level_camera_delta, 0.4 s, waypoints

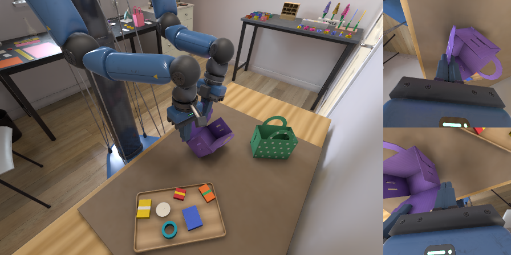R -14 427 405, -1 100 0, -78 0 -62, 0. L 49 425 508, -22 94 -26, 77 0 -64, 5. Base. Camera 552, 1 69 72, 100 -2 0

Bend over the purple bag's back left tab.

R503500503500477499515 L500500500500500500501 B500500500
